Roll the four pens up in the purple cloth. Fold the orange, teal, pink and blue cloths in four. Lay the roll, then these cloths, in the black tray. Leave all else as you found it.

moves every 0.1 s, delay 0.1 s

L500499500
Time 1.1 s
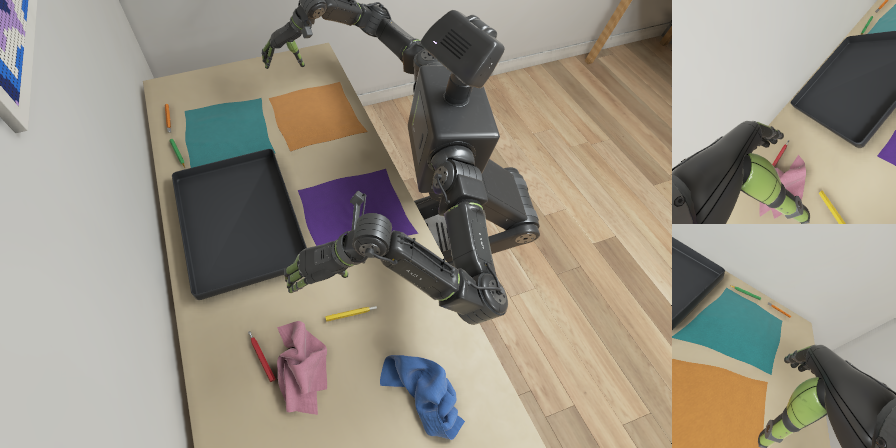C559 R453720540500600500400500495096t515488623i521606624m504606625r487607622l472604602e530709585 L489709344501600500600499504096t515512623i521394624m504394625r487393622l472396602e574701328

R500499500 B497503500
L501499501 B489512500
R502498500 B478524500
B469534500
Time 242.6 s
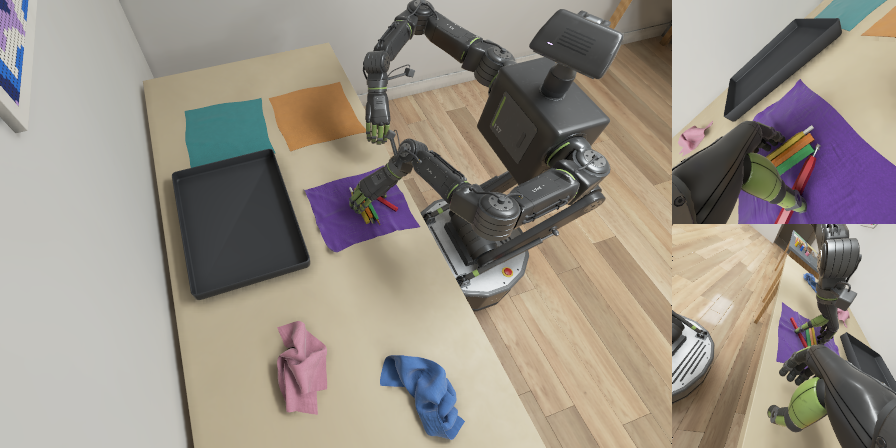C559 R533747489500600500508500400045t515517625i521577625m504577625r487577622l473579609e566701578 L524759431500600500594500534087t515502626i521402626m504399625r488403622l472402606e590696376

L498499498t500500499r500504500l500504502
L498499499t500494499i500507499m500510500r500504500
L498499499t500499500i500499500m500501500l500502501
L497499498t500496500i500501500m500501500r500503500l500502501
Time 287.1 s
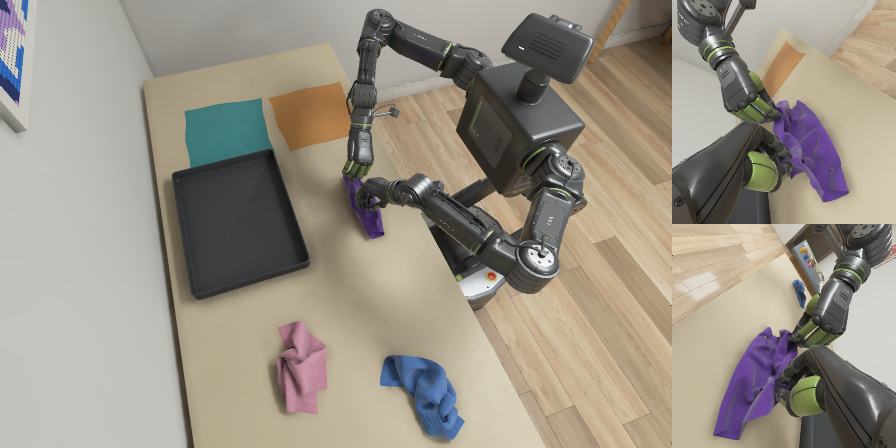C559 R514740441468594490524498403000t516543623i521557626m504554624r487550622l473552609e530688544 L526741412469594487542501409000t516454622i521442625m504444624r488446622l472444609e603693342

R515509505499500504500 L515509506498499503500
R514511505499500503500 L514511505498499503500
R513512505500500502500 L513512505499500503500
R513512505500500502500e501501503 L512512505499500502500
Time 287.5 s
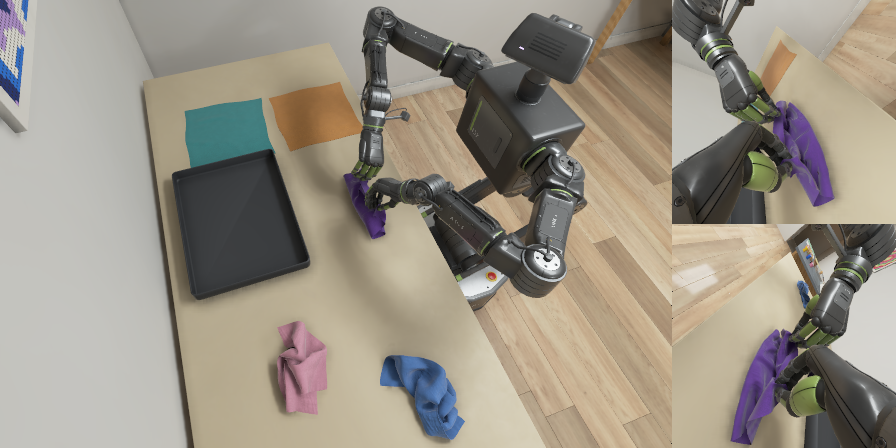C559 R520745443463592489524498403000t516543623i521557626m504554624r487550622l473552609e531690547 L532746414464592484543501410000t516454622i521442625m504444624r488446622l472444609e605695340

R512512504499501502500 L511513504499499501500
R509510503499501502500 L509511503499499501500
R507510503 L508509503
R506508503500500501500 L507509503500500501500
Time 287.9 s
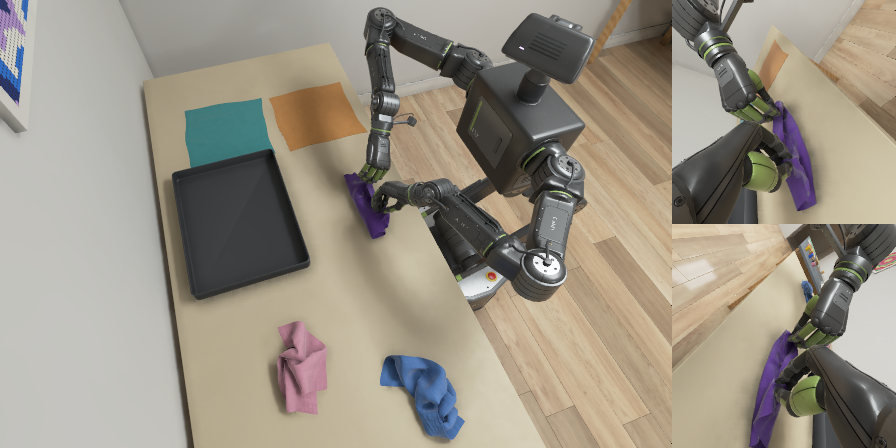C559 R524750444461591489523498403000t516543623i521557626m504554624r487550622l473552609e531692548 L536751415463591483544501410000t516454622i521442625m504444624r488446622l472444609e606698340

R507508502500500501500 L506509502500499501500
R506509502 L505509502
R505509502 L505509502
R504507502500501501500 L504508502
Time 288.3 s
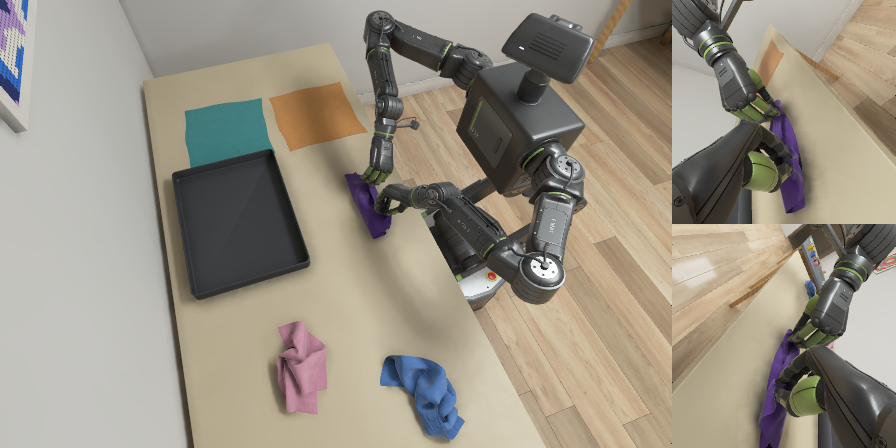C559 R526754445460591489523498403000t516543623i521557626m504554624r487550622l473552609e531694548 L538754416462591483544502410000t516454622i521442625m504444624r488446622l472444609e606700339

R502505501 L502505501499500501500
L501502500
R501500500
hold
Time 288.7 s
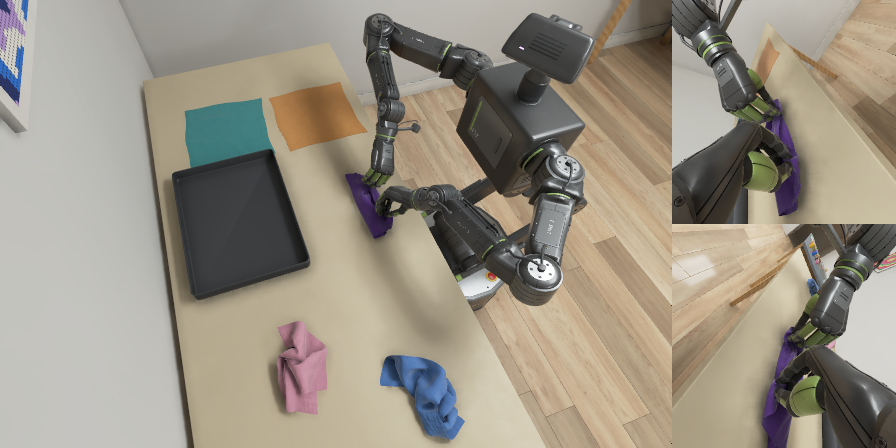C559 R526756446459591489522498402000t516543623i521557626m504554624r487550622l473552609e530696548 L539757416461590482544501410000t516454622i521442625m504444624r488446622l472444609e606702339

hold
R501499501t501512495i500489496m500497499l500501500 L501499500t501491497m500502500
R500499502t500504499i500495498m500501500r500505500l499505500 L502499499t501493497i500508497m500501500
R500499503t499494501i500501499m500505501r500508500l498509500 L502499498t501497499i500506498m501500500r500498500l500498500
R500499503t499489502i500505500m500508501l500510500 L502499497t500508502i500499500m500496501r500493500l500493500
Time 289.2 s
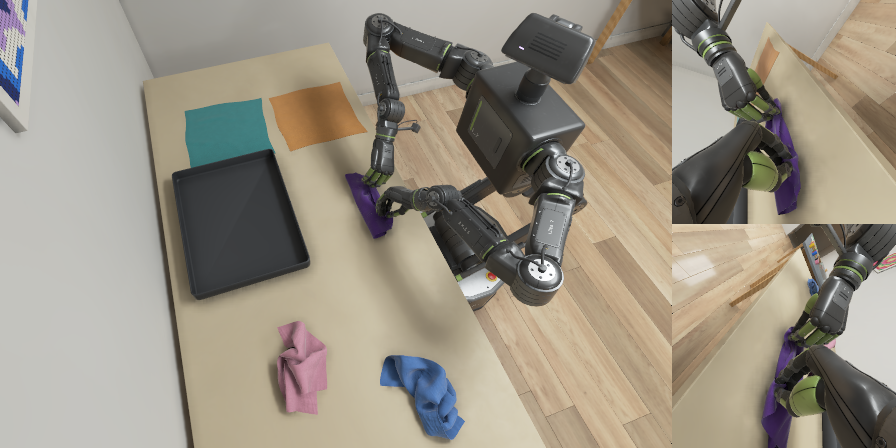C559 R526756446459591489522498402000t516542623i521557625m504555625r487554622l472556609e531696549 L539757416461590482544501410000t516455622i521442625m504443624r488446622l472444609e607702339

R500499503t499485502i500508500m500510501r500508500l500507500 L502499497t499514502i500495500m500493501r500492500l500491500
R500498503t500491501i500507500m500506500r500507500l501506500 L503498498t499515503i500494501r500492500e503494499
R500497504500500499500t500492500i500507500m500506500r500509500l500507500 L504497498501500499500t500514501i500491500m500492500r500491500l500491500e503494500
R501495505500500498500r500507500l500507500 L504494498501500498500t500507500i500495500m500496500r500494500l500495500
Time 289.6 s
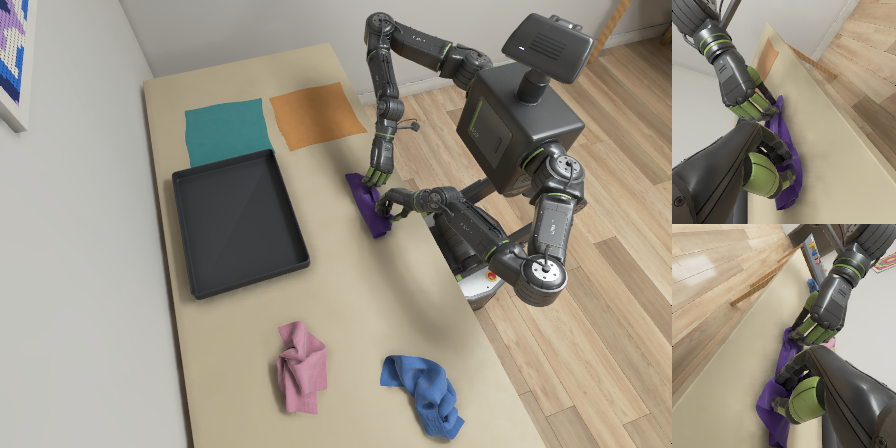C559 R526756447459591489522498402019t515530625i521564625m504564625r487562622l472564609e531696550 L540757415461591482544501410016t515468624i521437625m504437625r488438621l472436609e608701339

R503491506501500496500t500495500i500505500m500505500r500506500l500507500 L506491498502499496500t500507500i500494500m500494500r500493500l500493500
R505487506502500494500t500495500i500504500m500505500r500505500l500505500 L507487498503499495500i500496500m500496500l500495500
R504485506502501493500t500495500i500505500m500505500r500505500l500505500 L507485498503499494500t500506500i500495500m500494500r500495500l500494500
R502484506501502492500t500495500i500505500m500505500r500505500l500504500e505488505 L505483496504498493500t500505500i500495500m500495500r500496500l500495500
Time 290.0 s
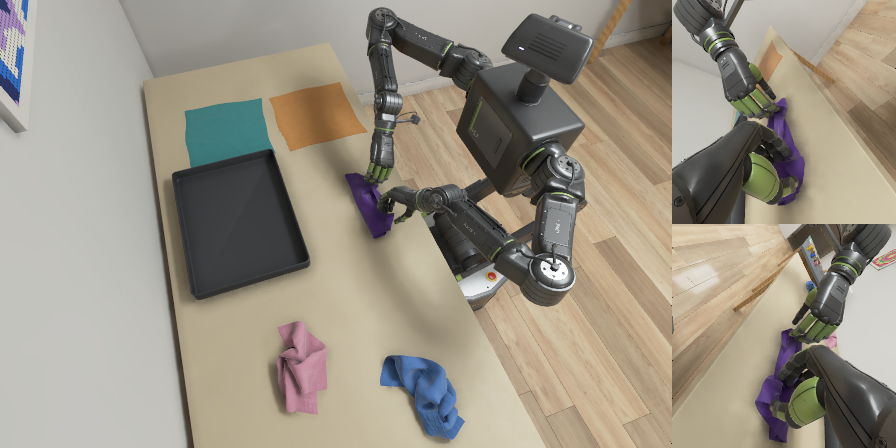C559 R528752450466594491522498402031t515524624i521570625m504570625r487570622l472573609e533693552 L542753414467593485546502411030t515476624i521431625m504430625r488430621l472428609e610698338

R499482508501507491500t500492500i500508500m500507500r500508500l500508500 L504482493505494492500t500506500i500494500m500495500r500495500l500495500
R496481510501512490500t500495500i500505500m500505500r500505500l500505500 L503481489505490492500t500505500i500495500m500495500r500495500l500495500
R496484511501514491500t500492500i500508500m500508500r500508500l500508500 L504482489505487493500i500496500r500496500
R496486510501516493500t500495500i500504500m500504500r500504500l500504500 L504485490505486494500t500503500i500497500m500497500r500496500l500497500
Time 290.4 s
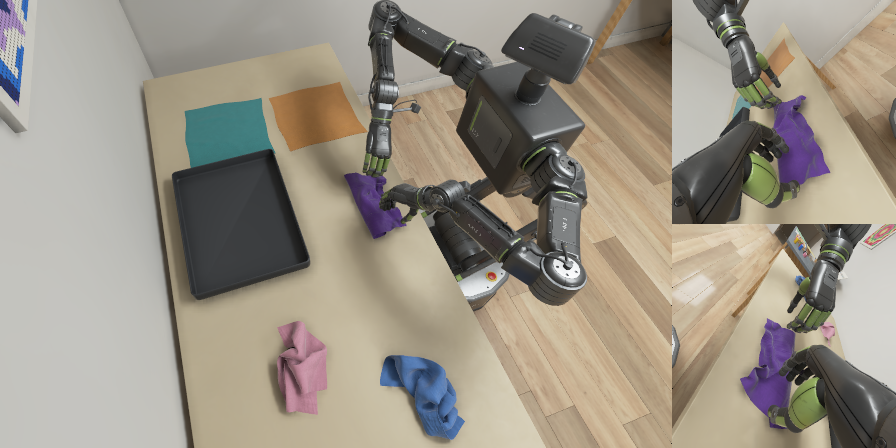C559 R527745454478597495509497400045t515517624i521577625m504577625r487578622l472580609e535689555 L544746410480597489555502417043t515482624i521424625m504424625r488424622l472421609e613694337

R496488509501517494500t500493500i500507500m500507500r500507500l500507500 L504488491504486495500m500498500r500498500
R496489508501517495500i500504500m500504500r500504500l500504500 L502489491503486496500t500502500i500498500m500498500r500498500l500498500
R497491509501517495500t500494500i500506500m500506500r500506500l500505499 L502490491503486496500
R497491508501516496500m500504500r500504500 L503490491503486496500
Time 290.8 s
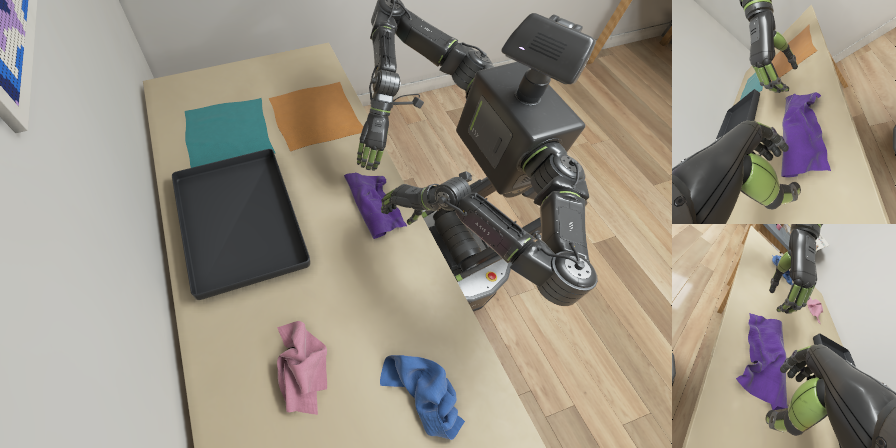C559 R525740458488599501480499402061t514509624i521585625m504585625r487585622l472588609e538686558 L546741406490599492574501432049t515485624i521421625m504421625r488421622l472419609e618692336

R498493507500513497500t501495500i500504500m500505500r500505500 L503492493502489497500
R498494505500510498500m500503500e503494502 L502495495501492498500
L501497498
Rt500499500
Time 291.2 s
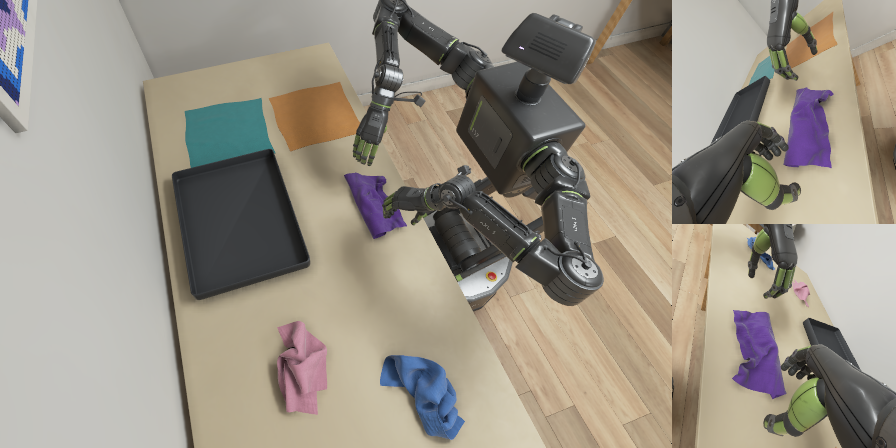C559 R524738460491600503466500406069t515505624i521589625m504589625r487590622l472590609e539685559 L546738403495600493582500442049t515485624i521421625m504421625r488421621l472418609e619691336

R501500500500500500500
hold
L501499500
Rt500501500r500499500l501499501 L501499501500499500500t500503500i500498500m500498500r500497500l500498500
R500498502500501499500 L498499504501497500500
R499498503500503498500i500499500l500501500 L496499507501494499500t500506500i500495500m500495500r500495500l500495500
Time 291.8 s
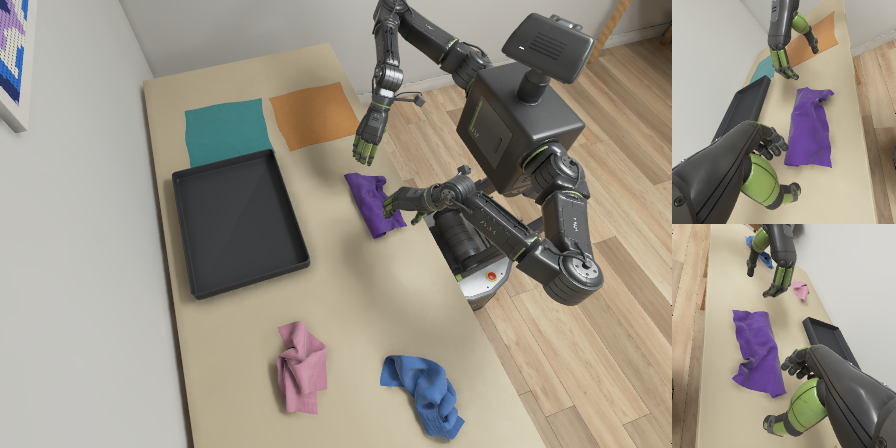C559 R524738460492600503465500406070t515504624i521589625m504589625r487590622l473590609e539685559 L546738404495600493582500443051t514486624i521420625m504420625r488419622l472417609e619691336

R497497506499504498500t500505500i500497500m500498500r500499500 L493499511502490499500i500495500m500495500r500495500l501497500e485493506
R496497508499505498500t500501500i500499500m500499500r500498500l499500500 L490500514503487499500t501505500i500495500m500495500l500496500e481491508
R495496510499506498500t500505500i500497500m500498500 L489501515503486499500t501506500i500494500m500494500r500495500l500496499
R494497510499506497500t500501500i500499500m500499500r500498500l500498500 L490500515502485499500r500496500l500498500
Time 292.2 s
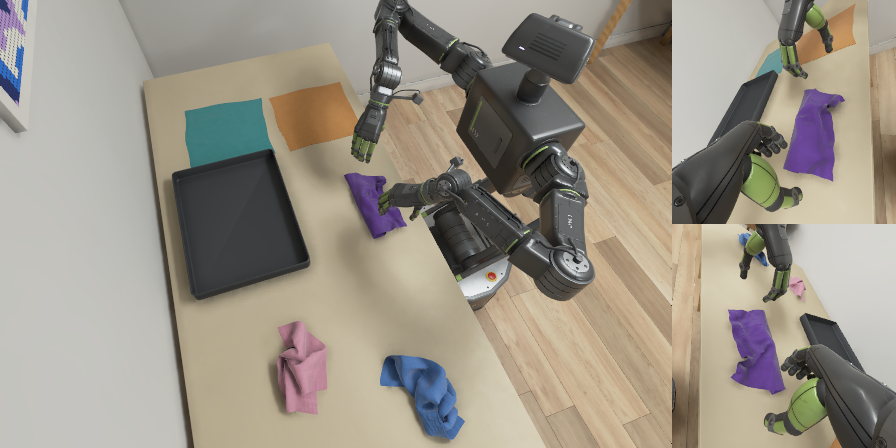C559 R523737463495600502460500408065t515507624i521587625m504588625r487589622l473590609e540685561 L543739408497600495589500454061t515491624i521415625m504415625r488414622l473413609e613689338

R494497511499506498500m500498500l500499500 L490501515502485500500t500506500i500494500m500494500r500494500l501496499
R494498512499506498500t499500500i500499500m500499500r500498500l500499500 L490501515502485500500t500505500i500495500m500495500r500495500l500496499
R494498513499507499500m500498500 L490502515502485499500t500505500i500495500m500495500r500495500l500494498
R494498513500507499500m500499500r500498500l500498500 L490502515502486500500t500505500i500495500m500495500r500495500l499494498
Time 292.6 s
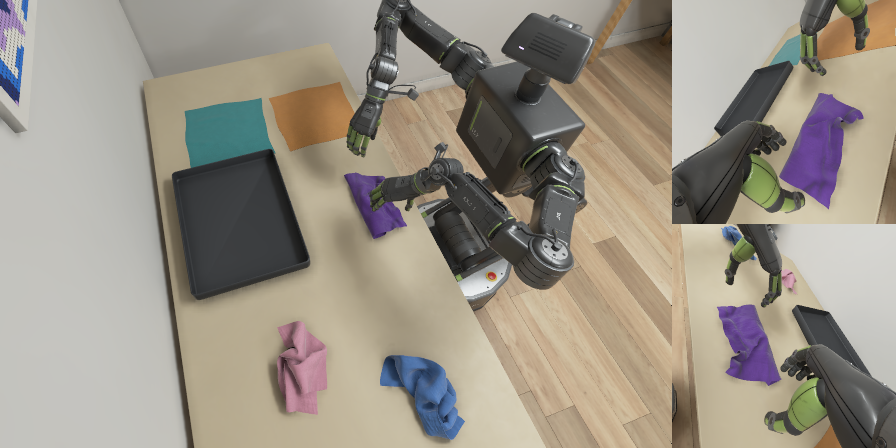C559 R520736467499600501452500412063t515508624i521586625m504587625r487587622l472588609e543687565 L539739414499600498597501476075t515498624i521408625m504408625r487408622l473408608e603686343

R493498513500507499500t500505500i500497500m500499500 L490502515501486500500t500504500l500496498
R493498513500506499500t501500500i500499500r500498500l500498500 L490502514501485500500t500504500i500497500m500496500r500496500l500496498e475494520
R492499515500506500500t501506500i500497500m500498500 L490504514501485500500l500498499e476493521
R492499516500507500500t500501500i500499500m500497500r500498500l500499500 L490505514500485500500t500502500i500498500m500497500r500497500l500498499
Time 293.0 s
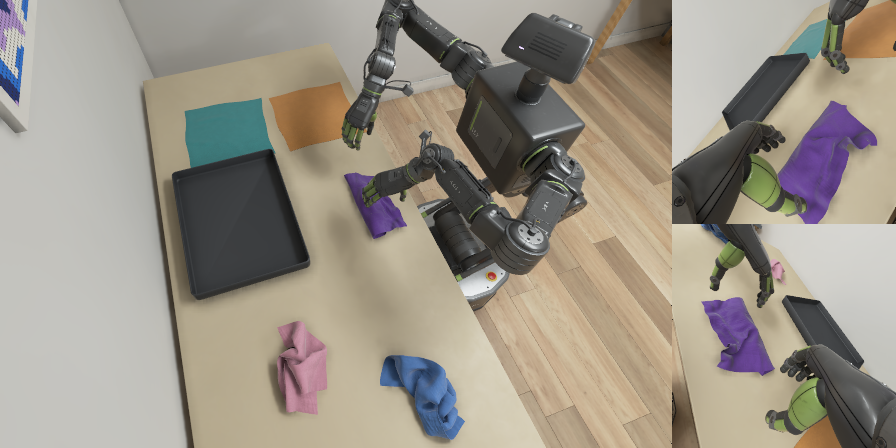C559 R517736473500600500443500418059t515511624i521583625m504586625r487585622l473586609e546689569 L534741421500600500600500497085t515503624i521403625m504403625r487403622l472402606e592684351

R492499517500507500500t500504500i500497500m500499500 L490506513500485499500
R491499518500506500500t499500500i500499500m500497500r500498500l500498500 L490508513500485500500t500502500i500498500m500498500r500498500l500498499
R490499519500506501500t500504500i500498500m500499500l500499500 L490511513500486500500
R490498519500507501500t500499500i499500500m500498500 L491513512500487500500l500499500
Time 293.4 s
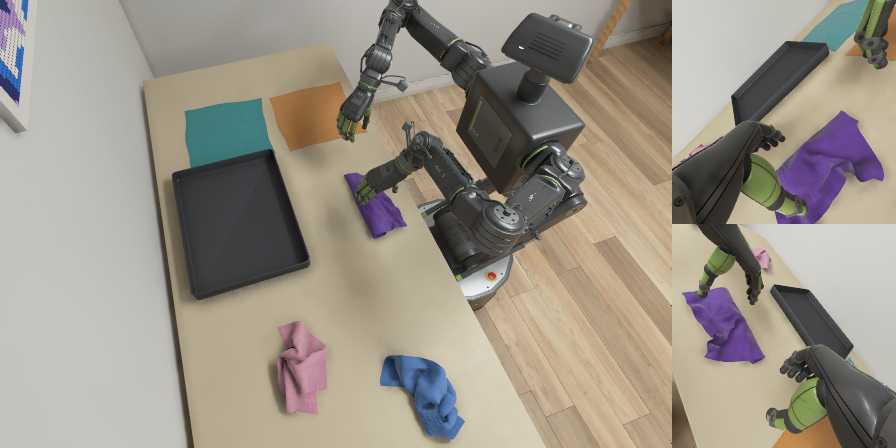C559 R513736481501600500435500424054t515513624i521581625m504584625r487583622l473585609e550691574 L529744427500600500598500520090t515506624i521401625m504400625r487400622l472400605e582683361

R491498515501507500500 L495515508500491500500
R494499509501507500500i500501500 L498516503500496500500
R497499504500506500500e503497502 L500516499
R498499502500504500500 L501515499
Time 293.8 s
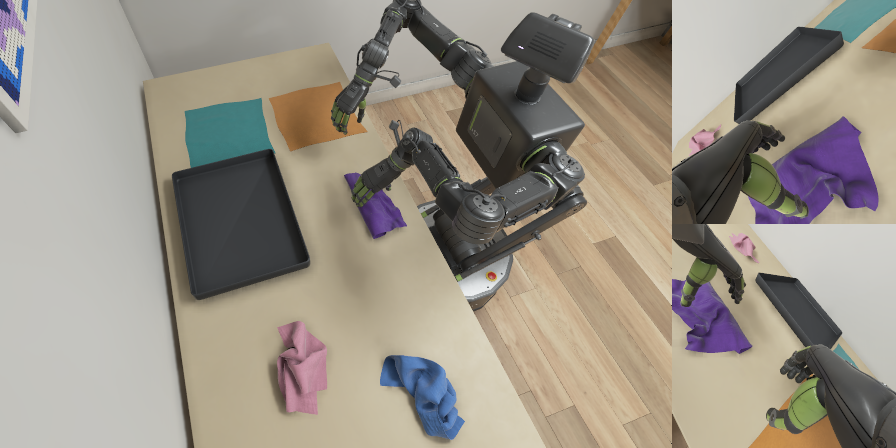C559 R509736488500600500428500431053t515513624i520581625m504582625r487582622l473584609e554694577 L526751431500600500594500534092t515507624i521400625m504400625r487399622l472400605e576687368

R498498502500503501500 L502514500
R499499502500503500500 L501513500e497505503
R500499501500502500500 L501511500
L501507499
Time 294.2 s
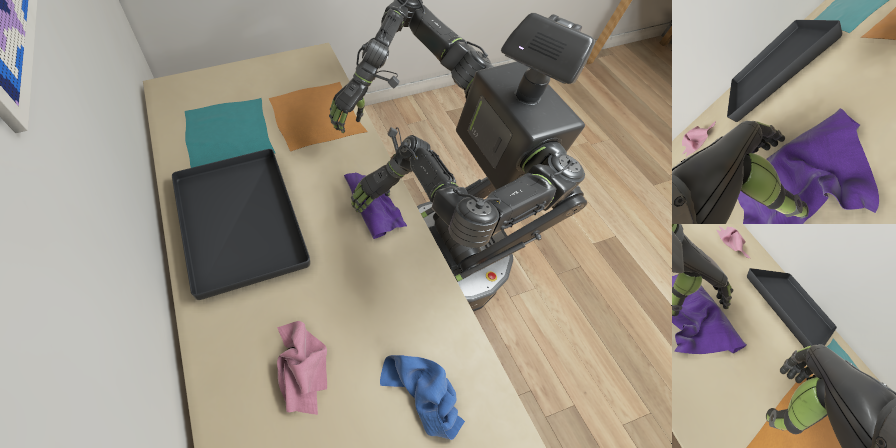C559 R508736489500600500424500435054t515513624i521582625m504582625r487582622l473584609e554693577 L526757430501600500594500533092t515507624i521400625m504400625r487399622l472401605e574690368

R501499499 L501504499
hold
hold
hold
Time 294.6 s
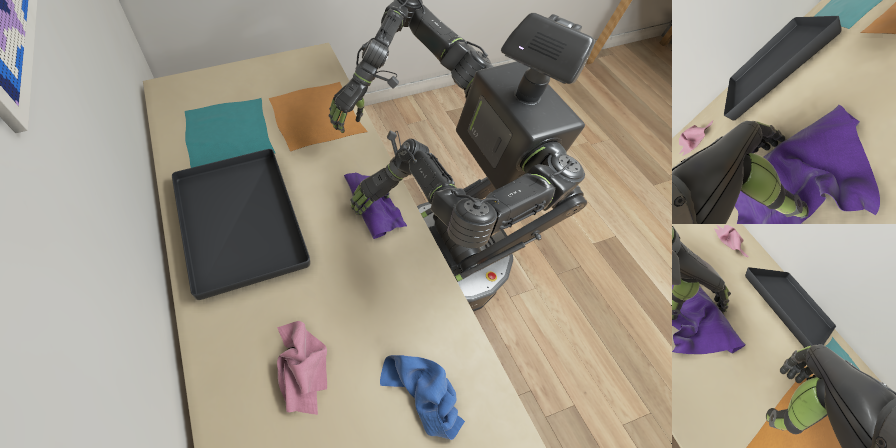C559 R507736489500600500424500436054t515513624i521582625m504582625r487582622l473584609e554693577 L526760430500600500594500533092t515507624i521400625m504400625r487399622l472401605e574691368

hold
hold
R502499498 L502498499
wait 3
L499498499501500498500t500497501i500502501m500501500r500503500l500502501
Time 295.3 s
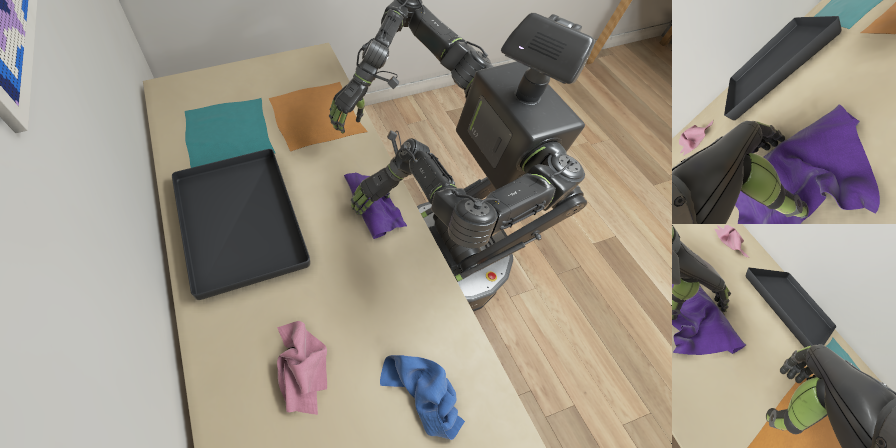C559 R507736489500600500424500436054t515513624i521582625m504582625r487582622l473584609e554693577 L526759430500600500594500533092t515507624i521400625m504400625r487399622l472401605e574691368

L498497499502500496500t500492501i500504501m500502500r500506500l500504502
L499497498502500496500t500495500i500505500m500505500r500505500l500504502
L499499498t500492499i500509499m500511500r500505500l500504502
L499500499500500501500t500501500i500499500m500501500l500502501
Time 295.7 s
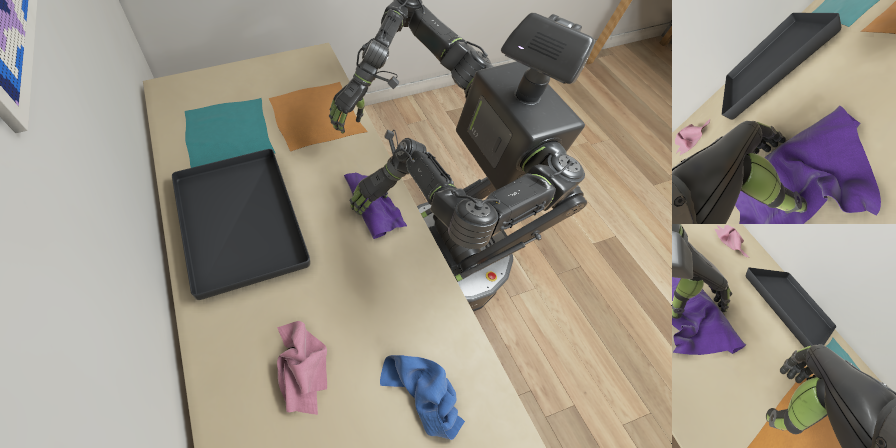C559 R507736489500600500424500436054t515513624i521582625m504582625r487582622l473584609e554693577 L525759430505600502594495533083t515501625i521404626m504402625r487404622l472404607e574691368

L500500500499500502500t500494500i500502500m500503500r500505500l500504501
L500500499499500503500t500497500i500504500m500505500r500505500l500504502
L500500499499500503500t500492499i500509499m500511500r500510500l500508501
L501501499499500502500t500492499i500510499m500511500r500505500l500507501
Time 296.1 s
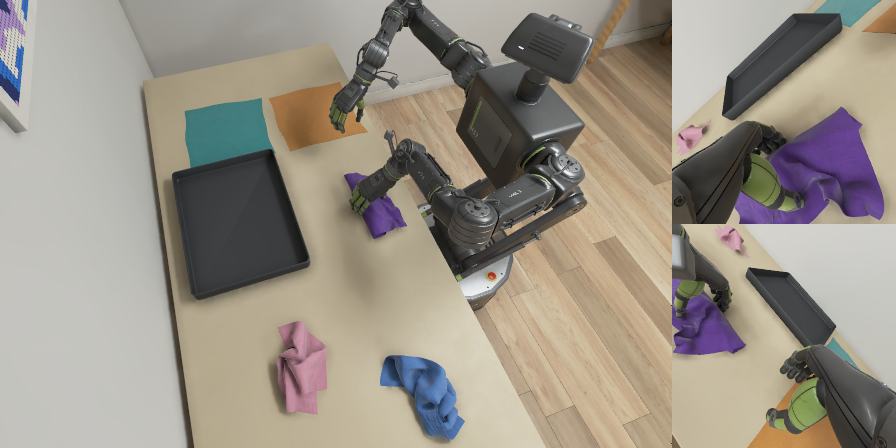C559 R507736489500600500424500436054t515513624i521582625m504582625r487582622l473584609e554693577 L524759430503600501594497533073t515496625i521408626m504408625r487409622l473409608e574691368

Lt500497500i500504500m500505500r500505500
Lt500496500i500504500m500503500r500503500
Lt500497500r500507500l500505500
Lt500492500i500505500m500503500
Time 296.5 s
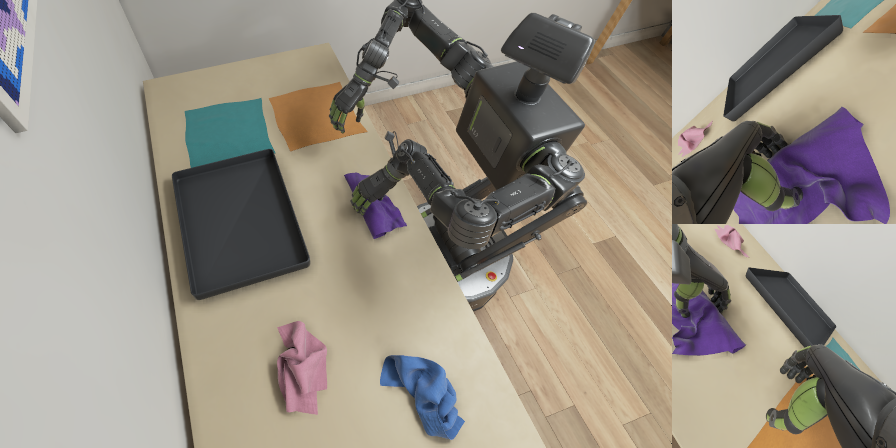C559 R507736489500600500424500436054t515513624i521582625m504582625r487582622l473584609e554693577 L524760430501600500594499533058t515490625i521416625m504417625r488417622l473416609e574692368

Lt500488499i500507500m500504499
Lr500503500l500502500
Lt501488499i500507500m500504500r500503500
Lt501490499i500507499m500505500r500505500l500504500
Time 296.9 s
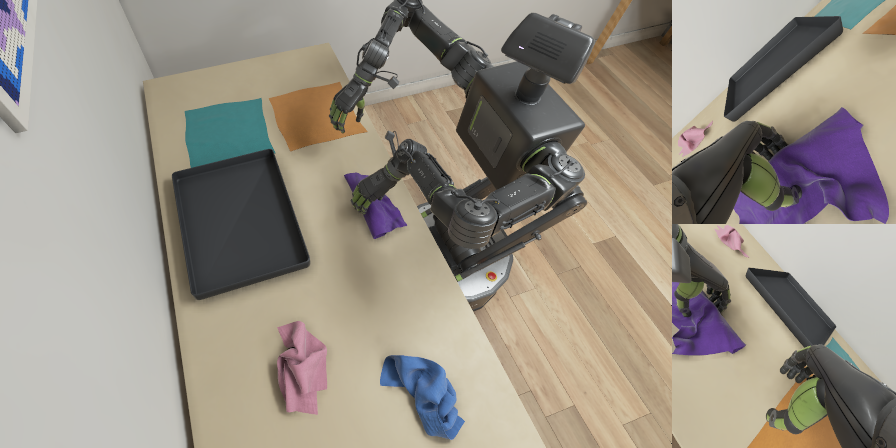C559 R508736489500600500424500436054t515513624i521582625m504582625r487582622l473584609e554693577 L524759430501600500594499533049t515484624i521421625m504420625r487422622l473420609e574691368

Lt500492499i500507499m500506500r500506500l500505500
Lt500492499l500505500
Lt500491499i500507500m500504500r500504500l500504500
Lt500492499i500505500m500503500r500503500l500503500
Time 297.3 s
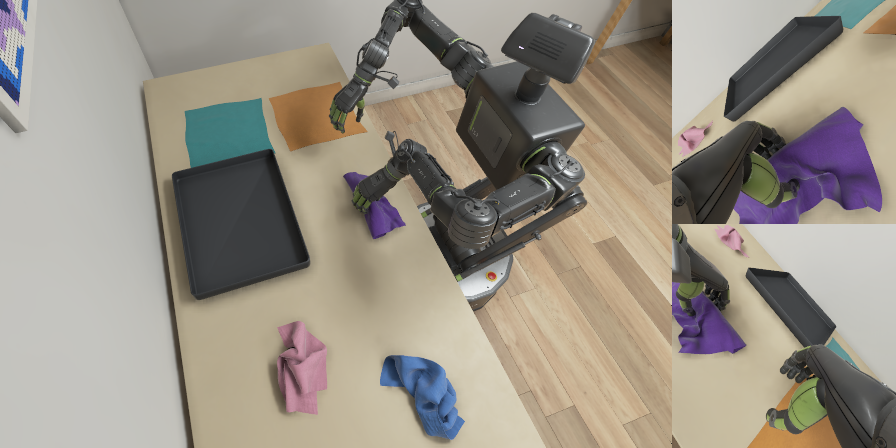C559 R508736489500600500424500436054t515513624i521582625m504582625r487582622l473584609e554693577 L524759430501600500594499533040t515480624i521425625m504425625r487427622l472425609e574691368

Lt500495500i500504500r500503500
Lt501494499i500504499m500503499r500503500l500502500
Li500505499
Lr500503500
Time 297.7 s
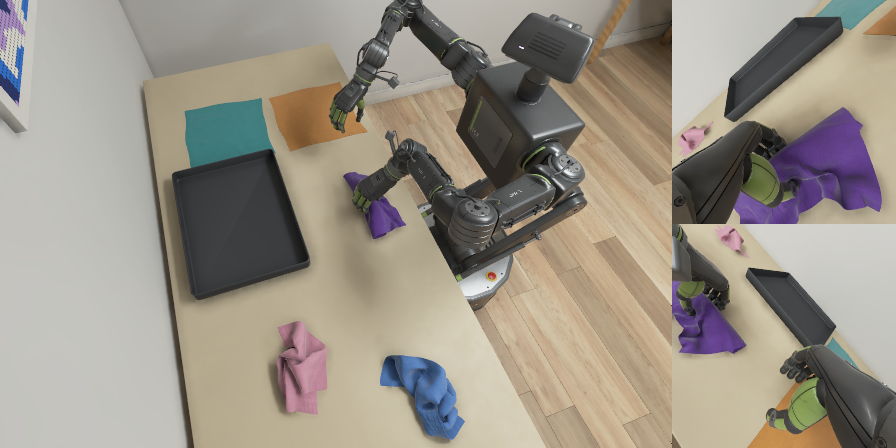C559 R508736489500600500424500436054t515513624i521582625m504582625r487582622l473584609e554693577 L524759430501600500594499533039t515480624i521426625m504426625r487430622l472429609e574691368

Ll500501500
hold
hold
L501501499
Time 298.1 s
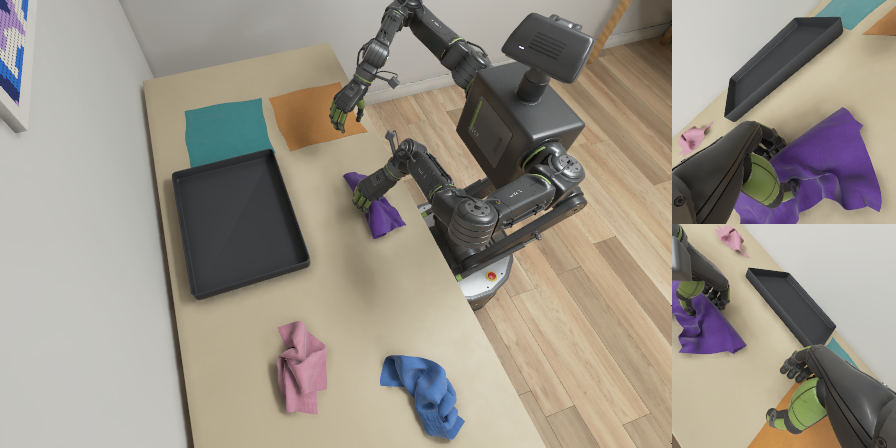C559 R508736489500600500424500436054t515513624i521582625m504582625r487582622l473584609e554693577 L524759430501600500594499533038t516480624i521427625m504427624r487431622l472430609e574691368

L501500499
L501498499
L501496499
L501495499t500493500m500502501
